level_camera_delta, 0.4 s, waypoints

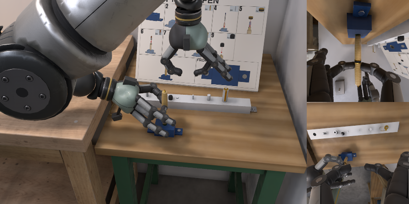R 74 418 653, 3 100 -1, 99 -3 -16, 28, tips 0 -24 129, 23 101 131, 0 22 130, -23 102 130. L 17 489 618, 93 37 0, 3 -9 100, 9, tips 0 14 127, 23 -80 144, 0 -13 131, -23 -80 144. Base. Camera 1405, -2 61 79, 100 4 0

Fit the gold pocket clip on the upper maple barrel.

R588514545500500498501t500499499i500501500m500500500r500501500 L499501500500500500491t500485490i500502500m500529476r500502500 B500500500
